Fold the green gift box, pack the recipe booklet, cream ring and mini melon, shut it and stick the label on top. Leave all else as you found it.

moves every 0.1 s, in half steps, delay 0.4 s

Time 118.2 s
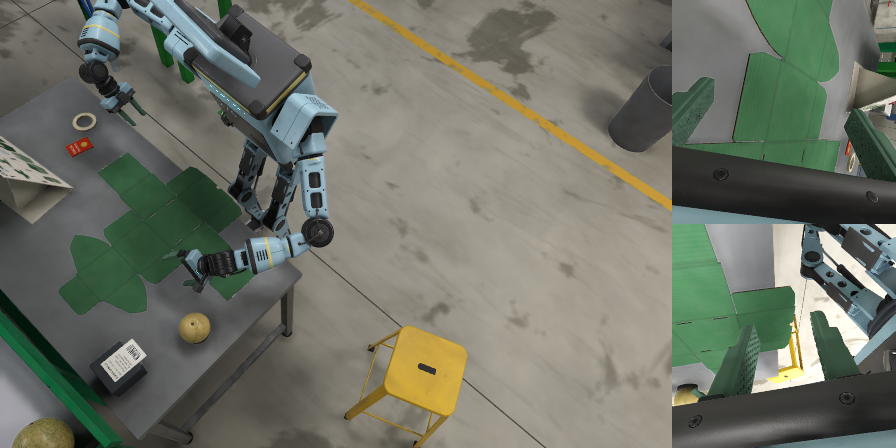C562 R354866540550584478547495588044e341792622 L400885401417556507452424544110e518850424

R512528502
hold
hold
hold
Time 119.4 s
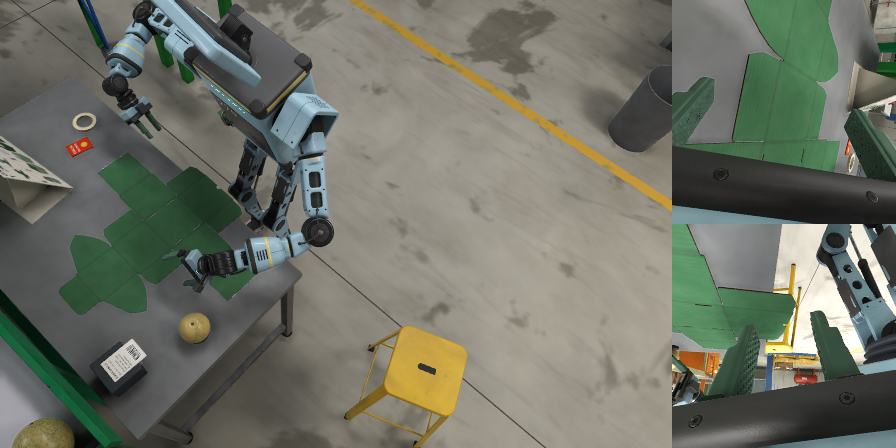C562 R362885541555573460540519590044e353830636 L400885401417556507453424544110e518850425

Re535566481
Re535562477
R502500498e523542483
Re508516492
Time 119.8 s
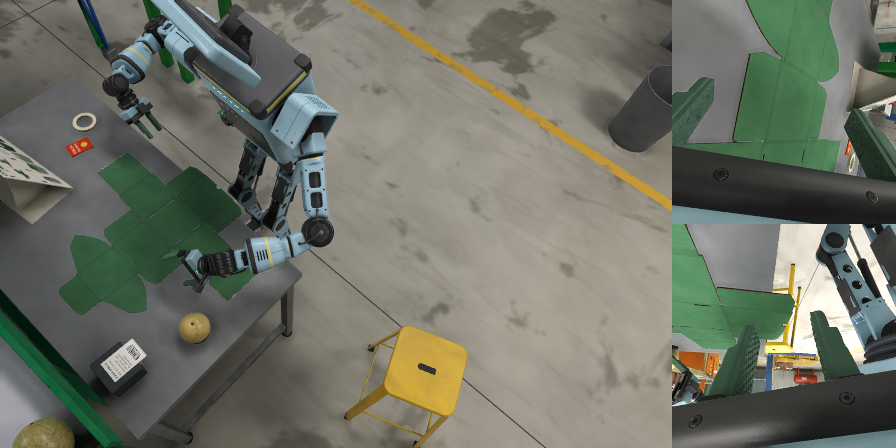C562 R362885541555573460540519590044e360844635 L401885401417556507452424544110e518850425

hold
hold
hold
R528514491484500503500
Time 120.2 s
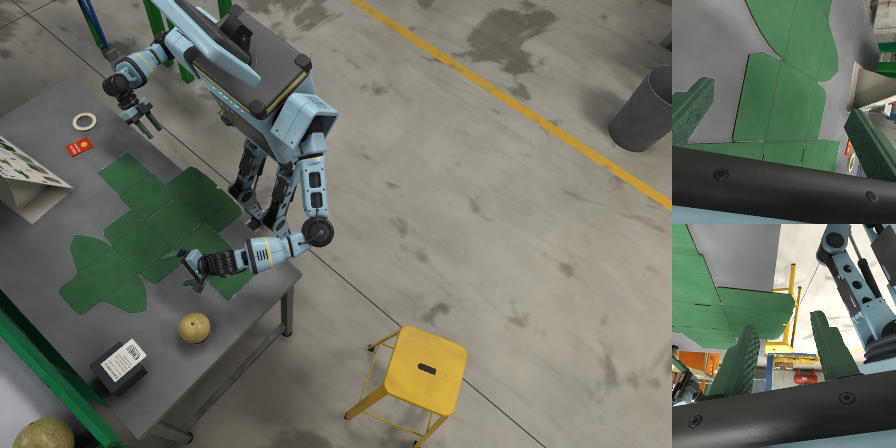C562 R362885541555574460540519590044e367856631 L401885401417556507452424544110e518850425

R557528480468500507500
R569532479462500509500
R567530479464500509500
R567528477464502509500
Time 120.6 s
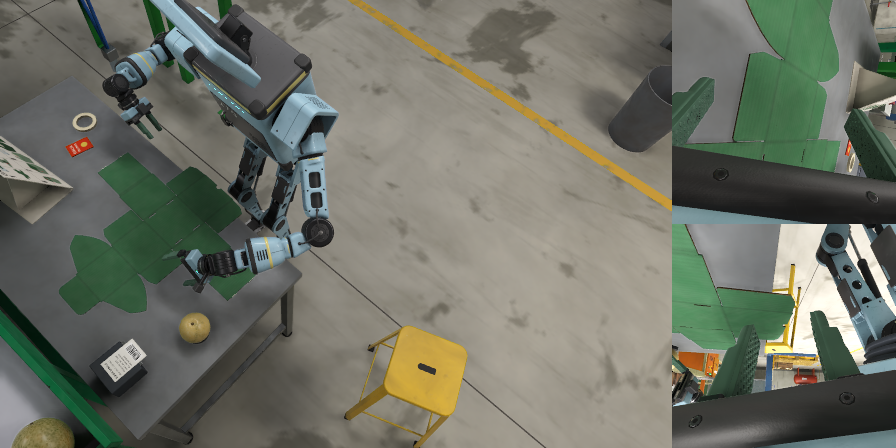C562 R363885540554573459540521589044e367857630 L400885401417556507452424544110e518850425

R565526474464504509500
R563520470464506511500e608522500
R561512466465508515500e606516494
R555504464467510517500e602510492
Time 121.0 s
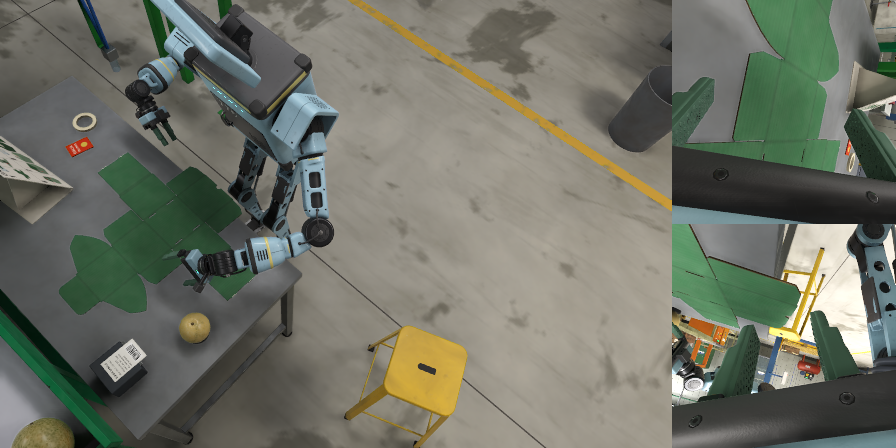C562 R375891536551564442538543582044e386865634 L401885401417556507452424544110e518850425

R551500462469512517500
R550498460469514517500
R550494460469514519500
R550492460469514519500
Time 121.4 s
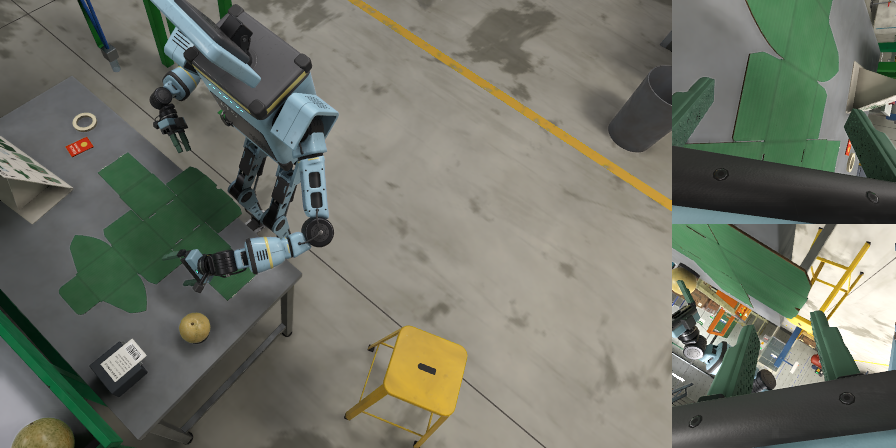C562 R390895529541548423536569563044e409869635 L401885401417556507452424544110e518850425

R545494464471514517500
R527496479484510509500
R508498492
hold
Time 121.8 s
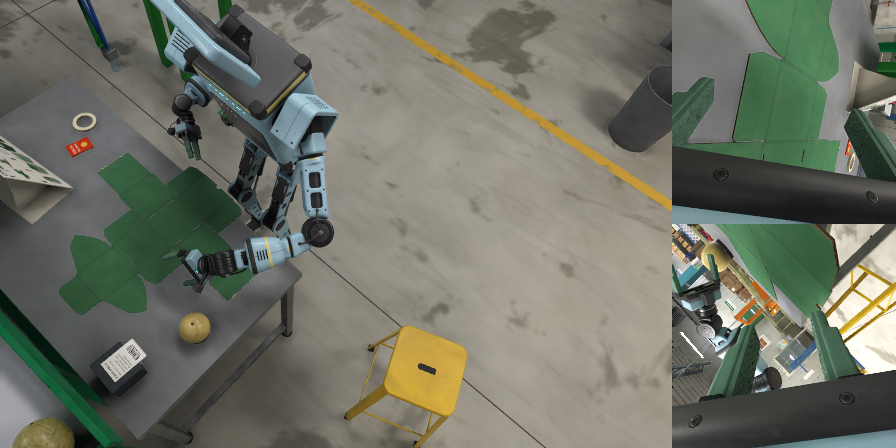C562 R401894520527533410531586541044e429869632 L400885401417556507452424544110e518850424

hold
R502522508488500510500e508496498 L500498506502502500460
R503544514475500521500e518496493 L498498510502504500460
R501554518473500525500e521504481 L498498508500502500460
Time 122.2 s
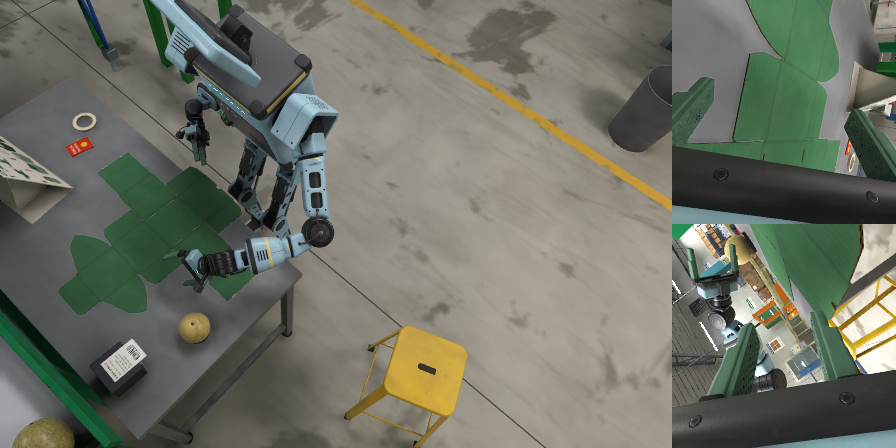C562 R405894516520525405528591530044e440867629 L401885401417556507452424544110e518850424

R501552516473500525500 L498500504500500500460
R502542510477502521500 L500500500500500500460
R502530504483502515500 L500500498500500500460
R502518496490500510500 L500500498500500500460
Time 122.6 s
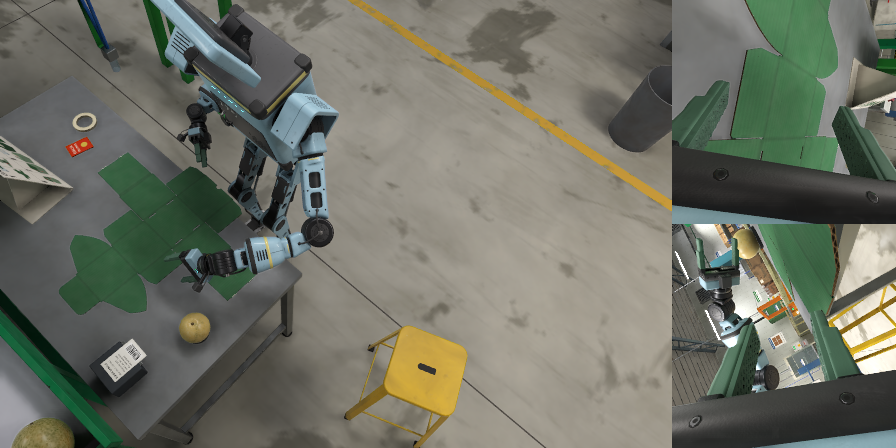C562 R406900519518516403519596520044e442867629 L400885403417556509453423544080e518850425

R504510488496498506500 L500500500500500500470
R507508468498498504500
R510506446
R511504428
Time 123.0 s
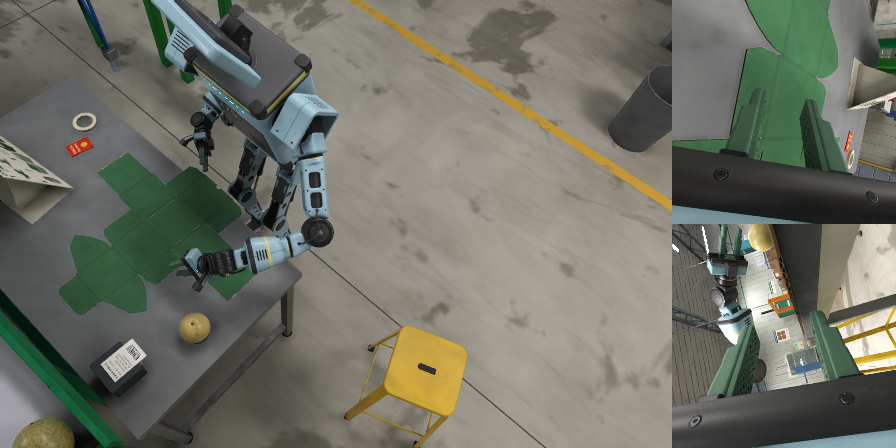C562 R406908520516504401505600505044e446869623 L400885403417556509453423544023e518850425

R511504426500500502500
R508502452
hold
hold
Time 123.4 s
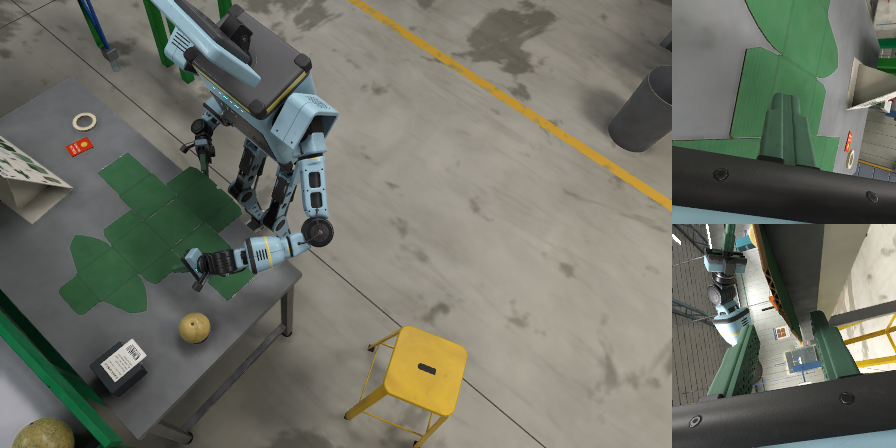C562 R408910512516502401503600503044e445873618 L400885403417556509453423544000e518850425

R500500502500500500460
R500500500500500500460
R500500500500500500461
hold
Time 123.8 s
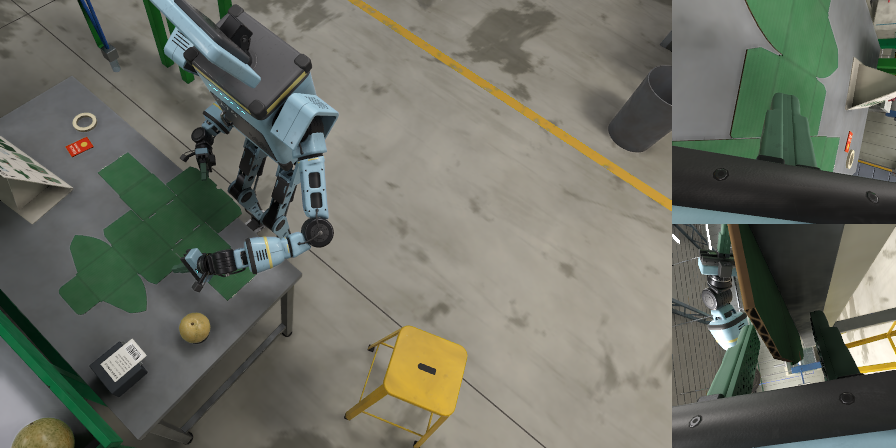C562 R409910504516502401502600503044e445876611 L400885403417556509453423544000e518850425

hold
hold
hold
hold
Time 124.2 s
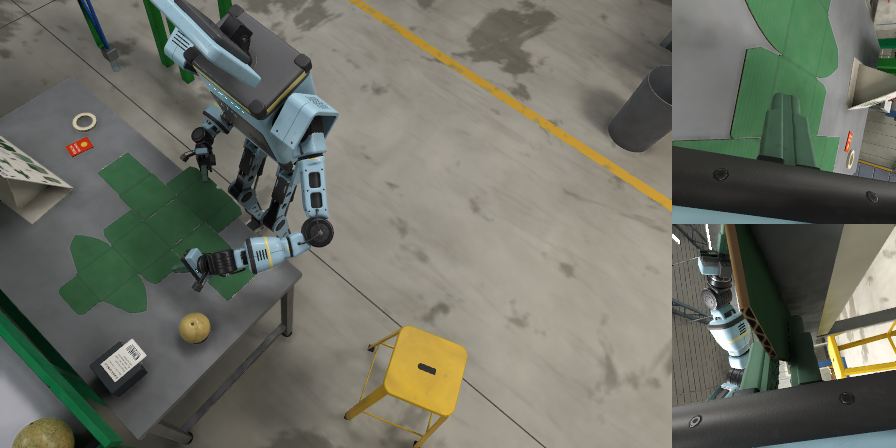C562 R409910504516502401502600503003e445876612 L400885403417556509453423544000e518850425

R498486500512500488500
R496470498523500477500
R494462496529500473500
R494462494529500473500e479498521
R492464492529500473500e486504503
R490466488529500473500e491512486
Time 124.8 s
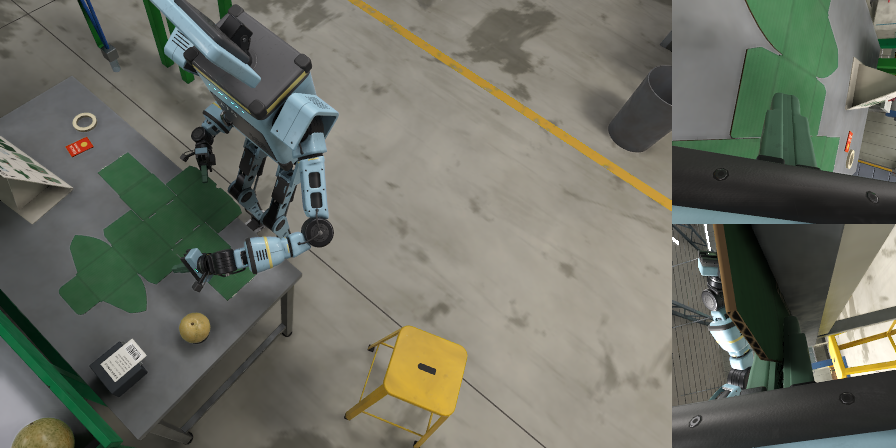C562 R409909504516505401505600506003e444876613 L400885403417556509453423544000e518850425

R489466486531500473500e491520470
R487468485531500471500e490526458
R483470485531500471500e482530447
R481472481531500471500
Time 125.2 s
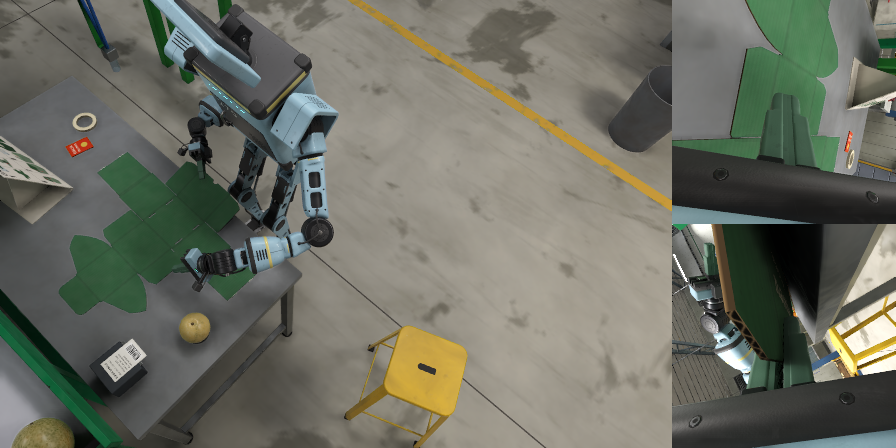C562 R407900502519521404524594525003e440875618 L400885403417556509453423544000e518850425

R481472479531500473500
R481474479529500473500
R479476477529500473500
R479478475529500473500
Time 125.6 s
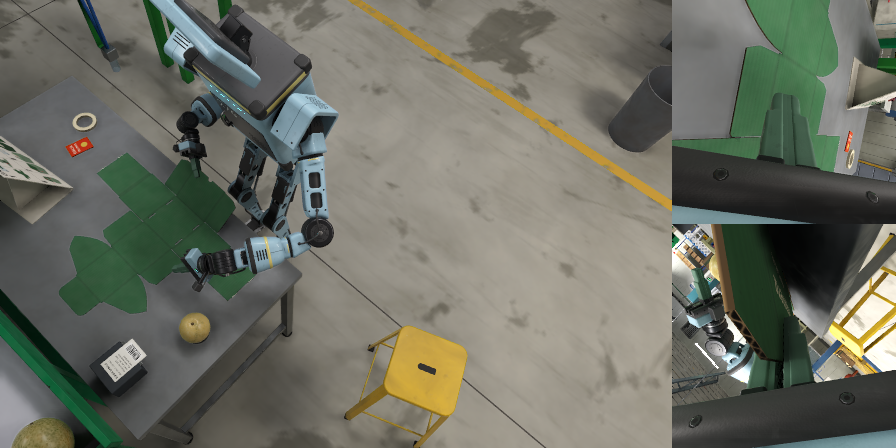C562 R405893499525537410541580544003e438880609 L400885403417556509453423544000e518850424

R477480475531500473500
R477484475531500473500
R477486473529502473500
R475488471529502473500e422500443
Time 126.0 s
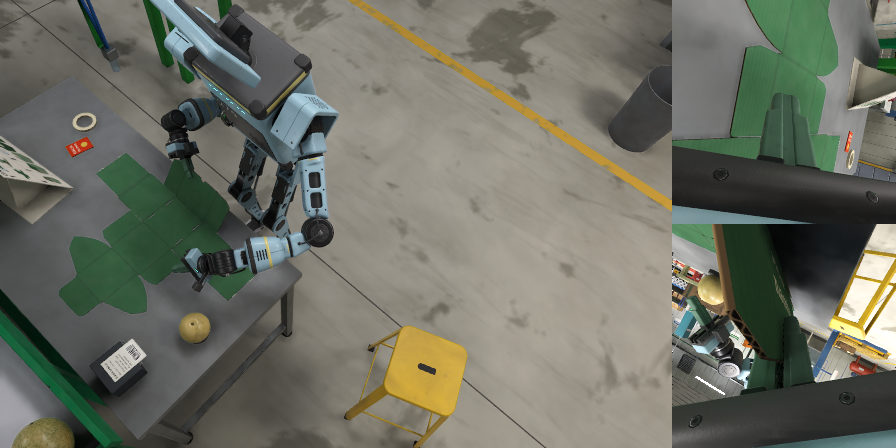C562 R400887495534550420555559560003e427887595 L400885403417556509453423544000e518850425

R475490471529500473500e401494462
R473494473529500473500e399488470
R473496473529500473500e407482472
R473500473529502475500e411478475
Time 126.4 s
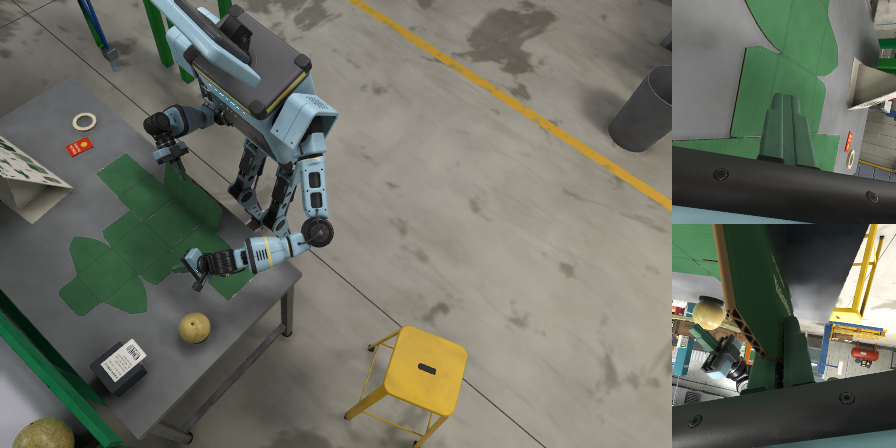C562 R395884489545558432564532570003e414890577 L400885403417556509453423544000e518850425

R473502471527502475500e417474477
R473504475527502475500e427472477
R483502485517502485500e456480486
hold
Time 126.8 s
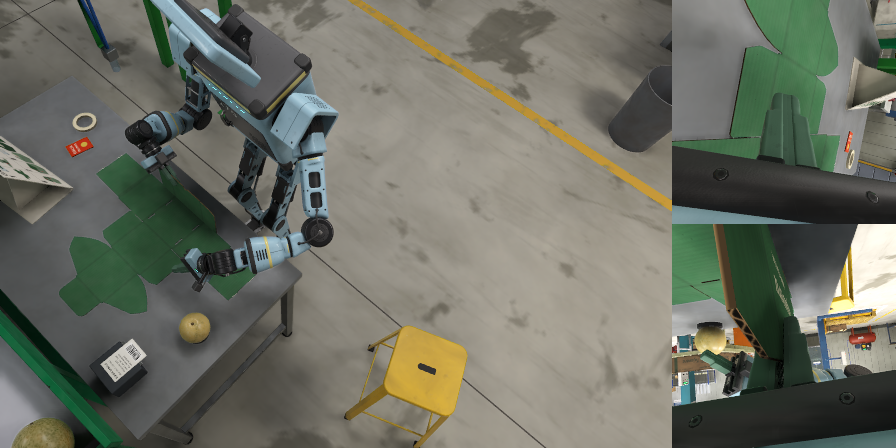C562 R390882483557561445567503574003e393888570 L400885403417556509453423544000e518850425

hold
hold
R479512477512500488510e469482479
R458524454523500479508e448464452
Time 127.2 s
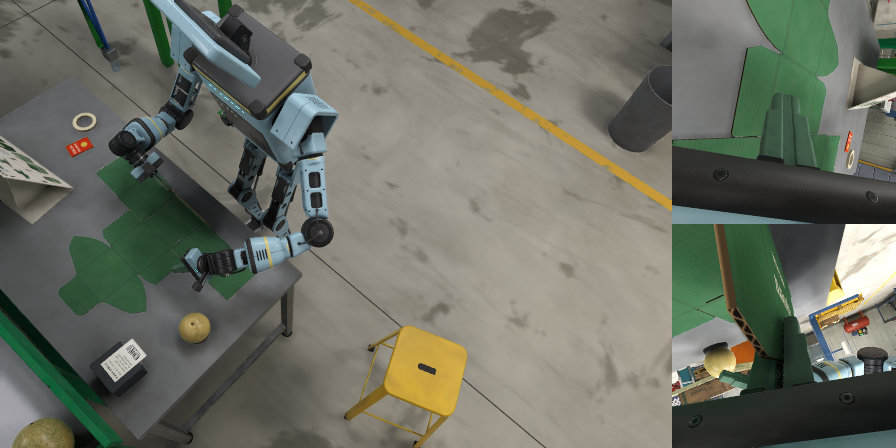C562 R385883478567560456566479572003e379883565 L400885403417556509453423544000e518850425

R450536448527500475500
R456544452525500477503
R463550461523500479500
R471552469523502481500
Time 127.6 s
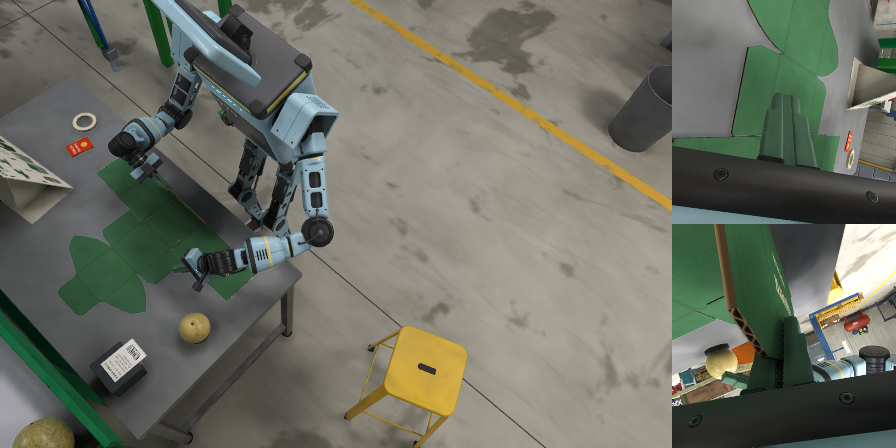C562 R385883478567560456566478572003e376881564 L400885403417556509453423544000e518850425

R483538481517502487500
R492528492
hold
R500520502498502502496
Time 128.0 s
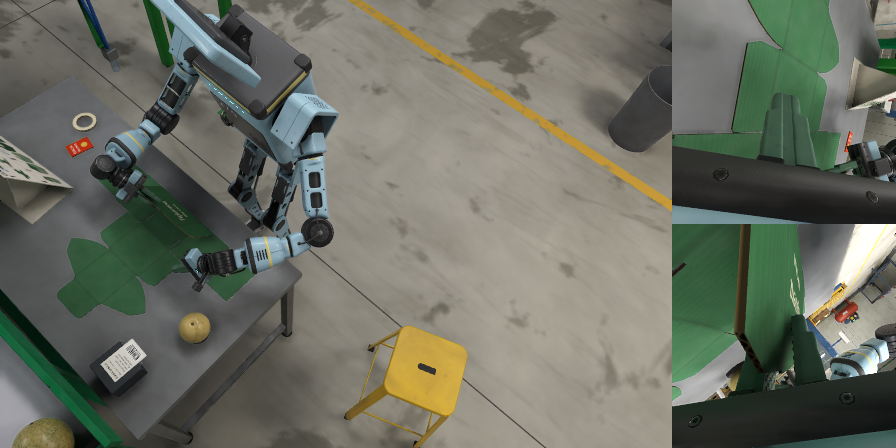C562 R375891467578554468560454566014e368872549 L400885403417556509453423544000e518850425

R512498512490502510500
R523474527481502519496
R536458541475502523500e513544581
R546452550471502525497
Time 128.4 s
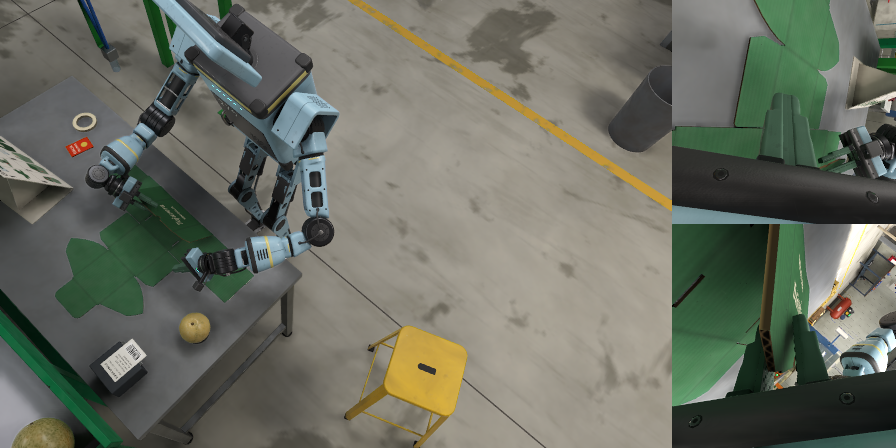C562 R372895464582550473555442561016e367868544 L401885403417556509453423544000e518850425

R548458552471500525500
R544470548471500525497
R537482539471500525500
R533492533471500525497
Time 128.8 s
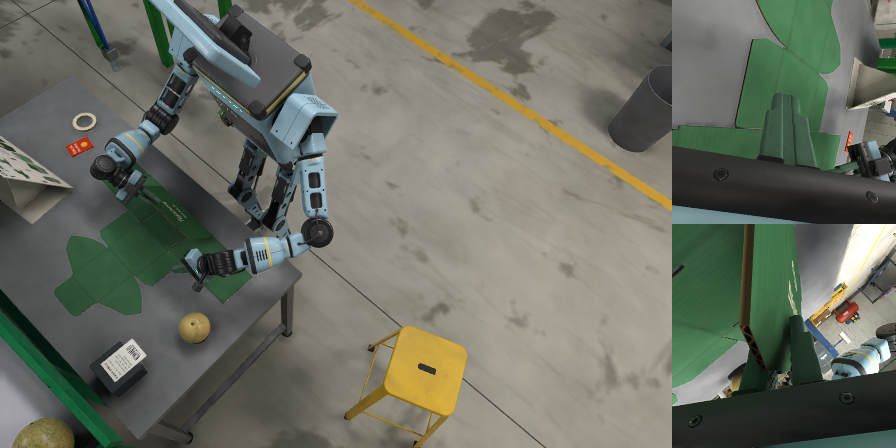C562 R376889468577555467561455566011e369875553 L400885403417556509453423544000e518850424

R521494523479500519500
R510498512
R502500502498498500506
hold
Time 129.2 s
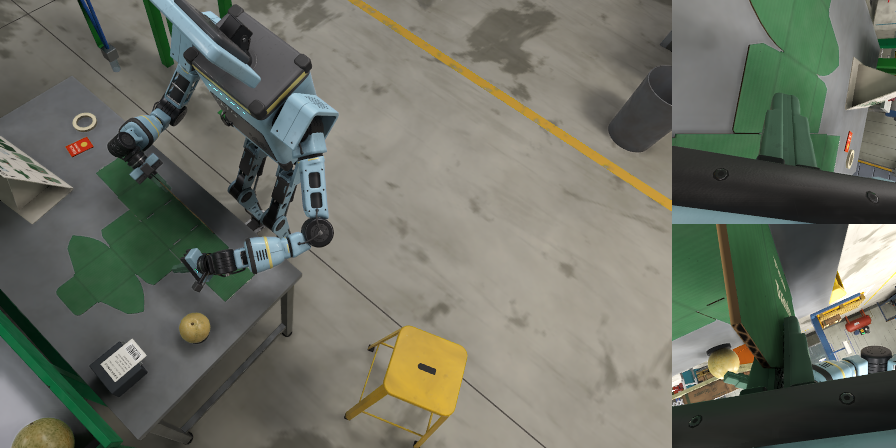C562 R385883478565561454567482572003e374881569 L400885403417556509453423544000e518850425

hold
hold
hold
R504506504496500502490
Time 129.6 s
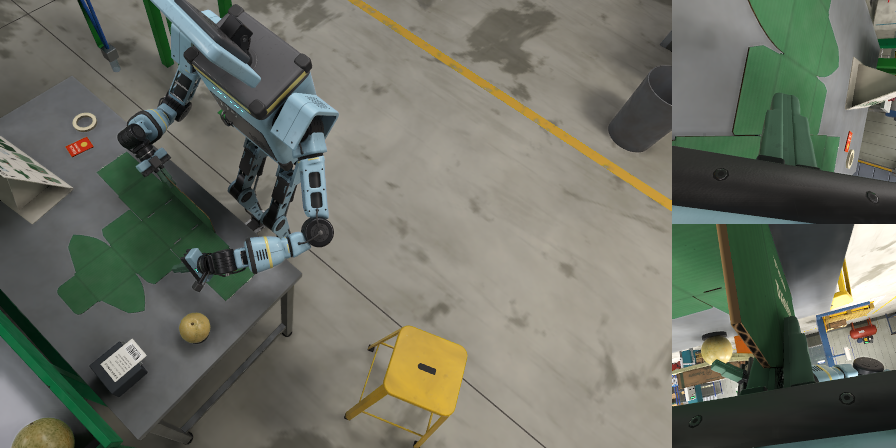C562 R388882481560561448568495573003e376883575 L400885403417556509453423544000e518850425

R508510508492500506500
R508508508
hold
hold
hold
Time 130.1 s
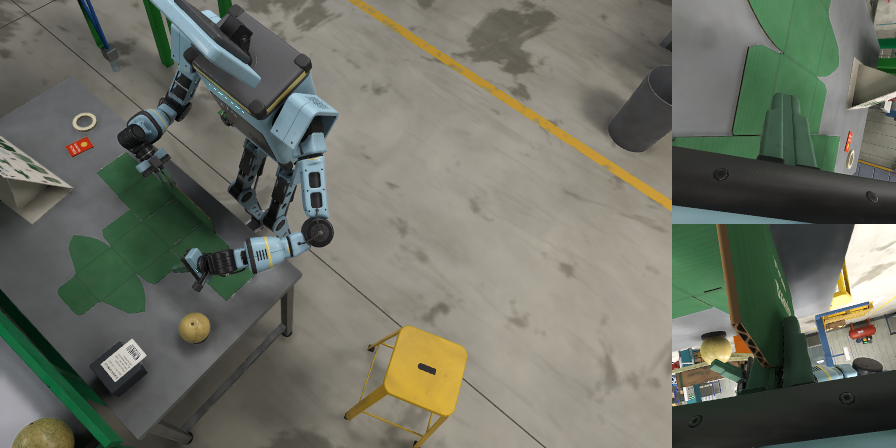C562 R388882481560561448568495573003e376883576 L400885403417556509453423544000e518850425

hold
hold
R496498504496500496500 L486530501
R492494508492500490500 L472560501
R488490510490500488500 L466574503
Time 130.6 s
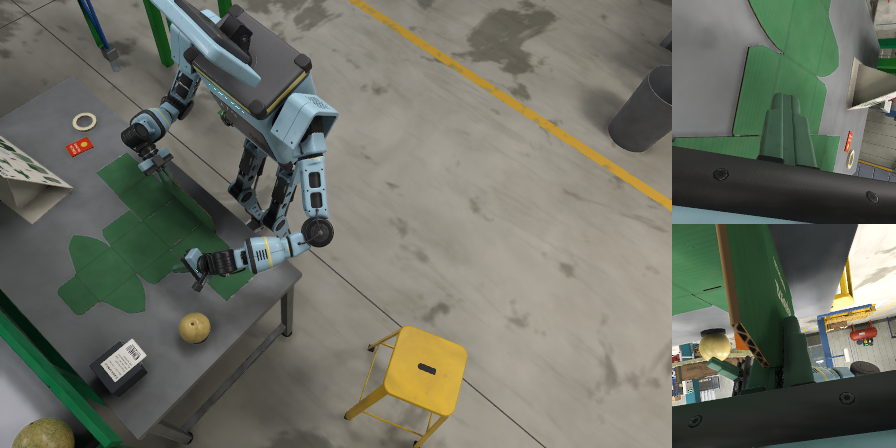C562 R389883482558561446568500573003e378884578 L400885403417556509453423544000e518850425

R488488510490500488500 L466572501
R490490510488500488500 L472576501
R490492510488500488500 L480572501
R492494506 L488546502
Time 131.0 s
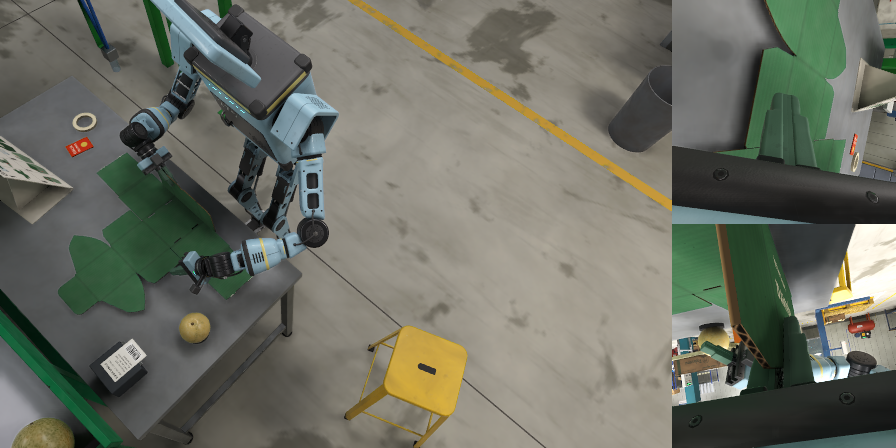C562 R388882484560557444568500574003e378884579 L396893403417556509453423544000e514853426

hold
hold
R500502500
L496500502
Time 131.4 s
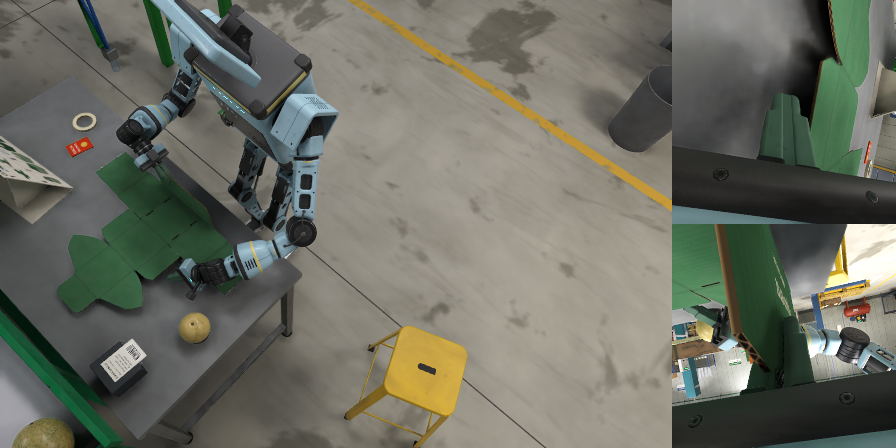C562 R386880485563551442568500574003e379884582 L391907403417556509453423544000e505861431

L478500509
L459500518
L451500524
L451498526
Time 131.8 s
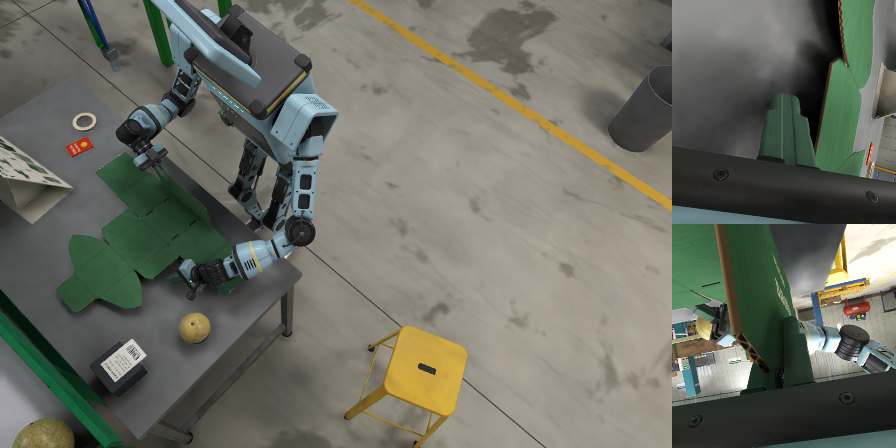C562 R386879486564550441568500574003e379884582 L391909403417556509453423544000e504861431

R504506496502502500500 L463488519496500496500
R510510492504500504500 L473476515492500492500
R514510489504496506500 L477470519492500492500
R517510487506494508500 L475466525494500492500e485478485
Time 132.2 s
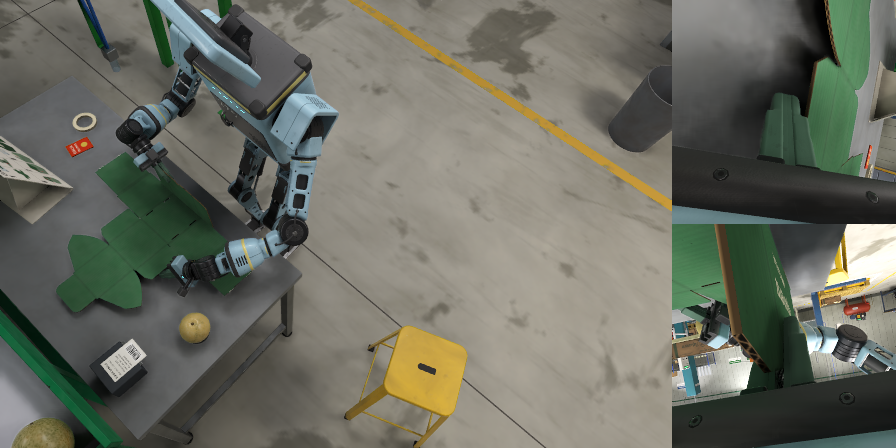C562 R386880486564550441568500574003e379884582 L382909407417556509453423544000e498862432

R517510487508494508500 L469472533494500492500e476482491
R514510489508496508500 L463480535494500494500e470490499
L459494538494502494500
L460508541494502494500
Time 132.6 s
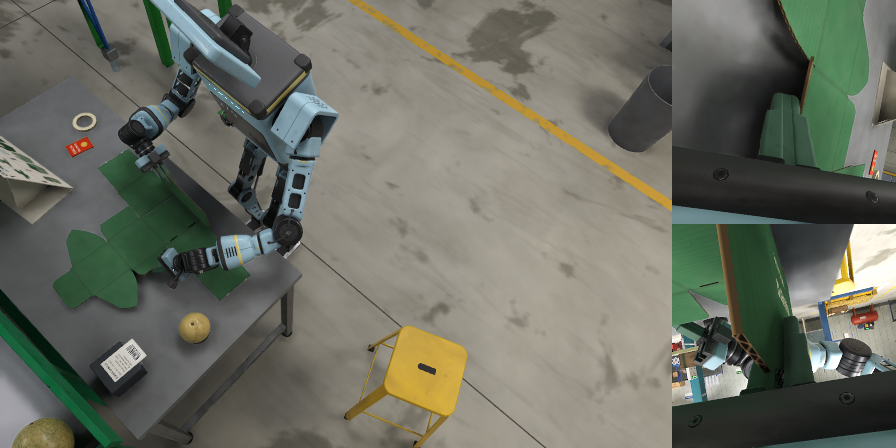C562 R387882484560556443569499572003e378884582 L377904410420560506449428547000e494860431

L465522537496500494500
L473530529496500494500
L481532519494500494500
L487528514496500494500
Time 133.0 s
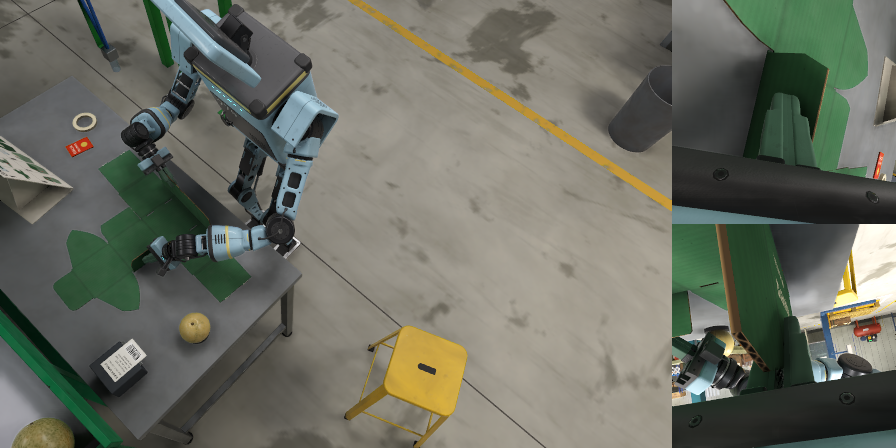C562 R388883483557560444570500572003e378884579 L369900418423564503446433551000e487857430

L494518508
hold
hold
L500502502
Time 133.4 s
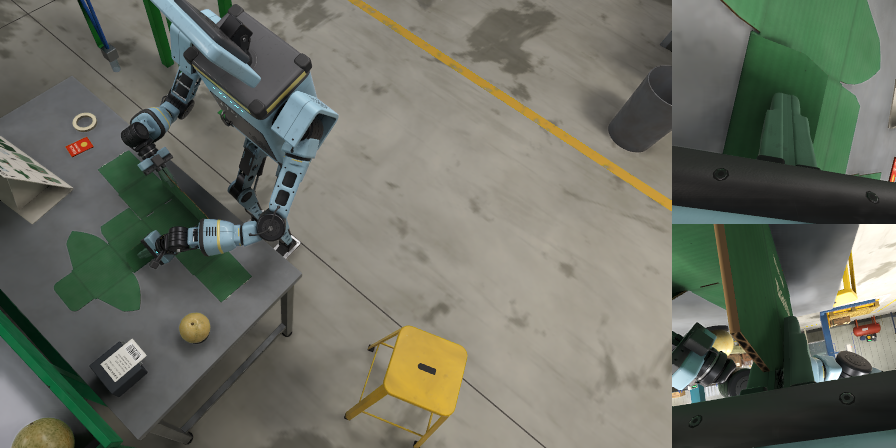C562 R388883483558560444569500572003e378884579 L363906423426567500443437553000e480859434

hold
hold
hold
L502458498504500504500
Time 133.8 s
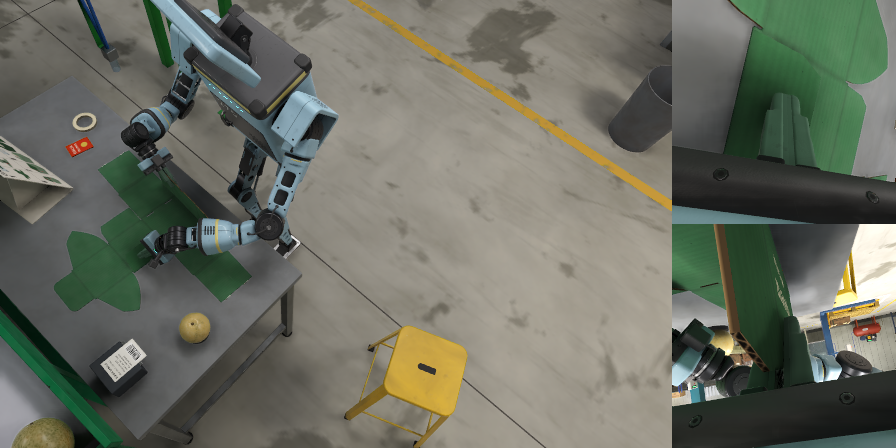C562 R388883483558560444569500572003e378884579 L363907424427568500442438553000e479859435

L506418494506500508540
L517406487508500508540
L529426483508502506540e537474469
L545452480508502506540e553482472
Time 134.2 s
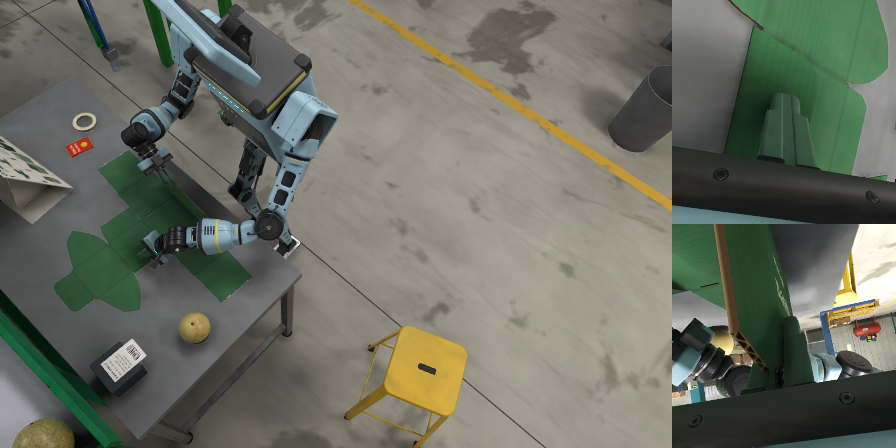C562 R388883483558560444569500572003e378884579 L363907424427568500442438553000e479859435

R502504500504498502500 L561474480508502508530e569492479
L579490479510502510500
L591488475512502510500
L599494476512502510500
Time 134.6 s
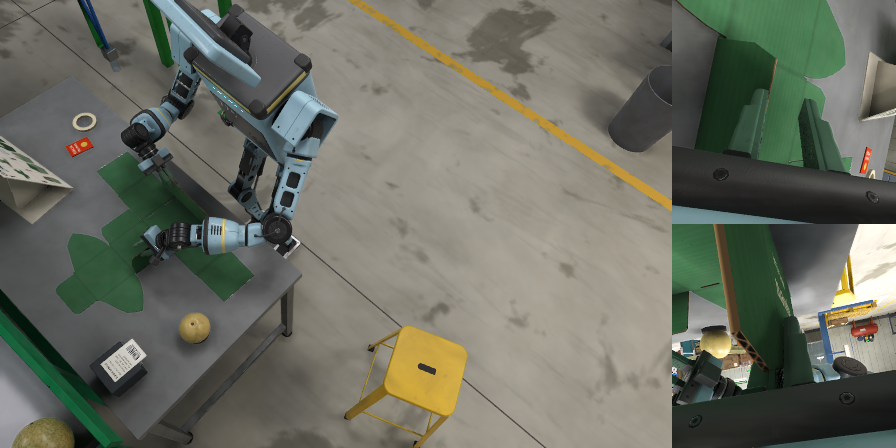C562 R389883482558560445569500573003e378884579 L368889421423564504446432550035e485855429

L599494476512502510500
L601494476512502510500
L599492476512502512500
L599494476512502512500
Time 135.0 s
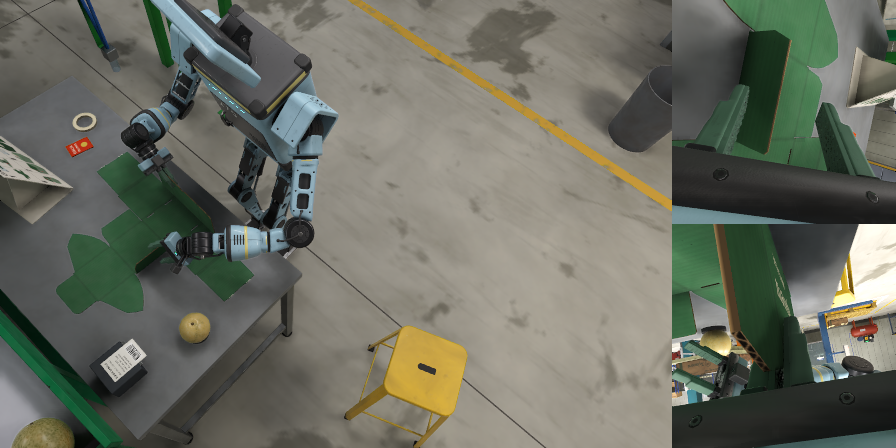C562 R389883482558560445569500573003e378884579 L383887417420559509451426546058e503854426

L599494476512502510500
L599494478512504510500
L599494478512504510500
L599494476514502511500
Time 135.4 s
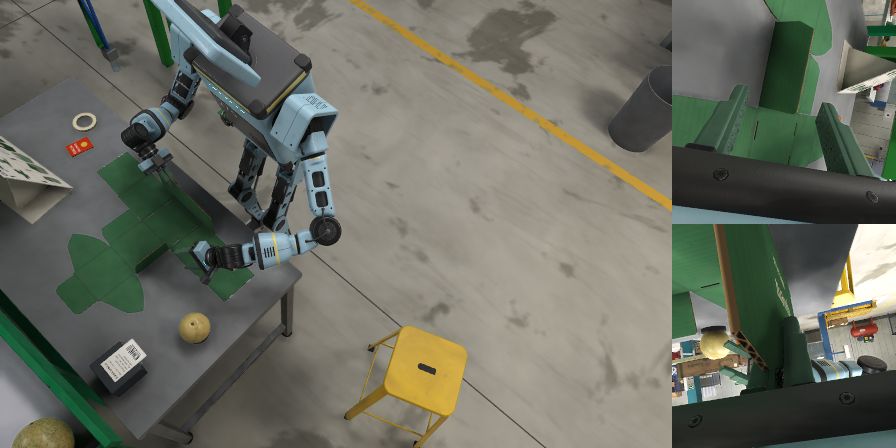C562 R389883482558560445569500573003e378884579 L404885412415551515458418540058e524851427

L601494476514502513500e559478526
L599494478512502512500
R500504502 L597494478512502510500
R496500506500498498500 L591500481512502510500
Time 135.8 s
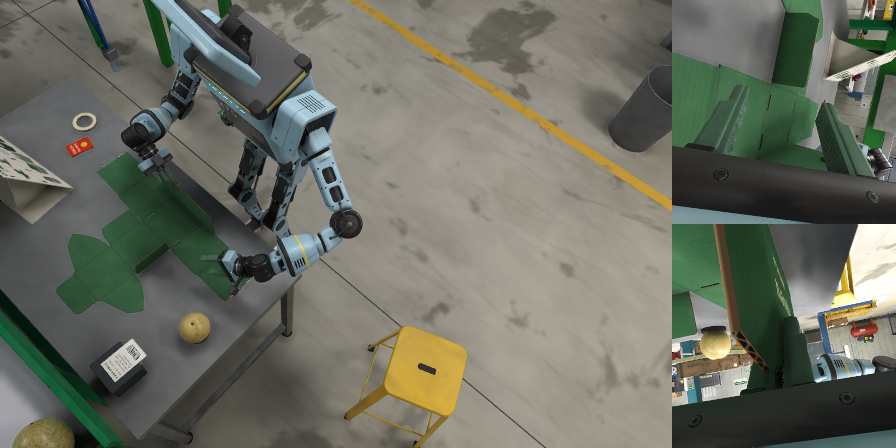C562 R389883482558560445569500573003e378884579 L429883406411542521466412532058e541848432

R492496510496498494500 L583506487510502510500e527510529
R488490510492500490500 L570524501508502508500e515534539
R490488510490500488500 L555546516508502506500e508542540
R488486510488502490500 L551564528508502504500e505538538
